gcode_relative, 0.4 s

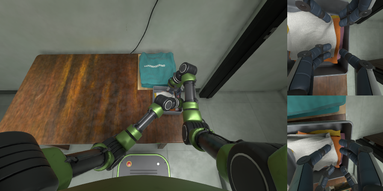R 579 -222 71, -4 -19 -98, -2 -98 20, 19, tips 0 -18 145, 12 17 147, -12 18 146. L 495 -220 71, 43 -21 -88, -11 -98 17, 19, tips 0 18 146, 12 -17 147, -12 -17 147. Base. Head 0 60. Camera 100 -2 868, 50 0 -87, 0 -100 0

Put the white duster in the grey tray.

T1 G91 G1 X0.0 Y4.9 Z33.5 A0.0 B0.0 C0.0 S19.0
T2 G91 G1 X0.7 Y35.2 Z33.0 A0.0 B0.0 C0.0 S18.3
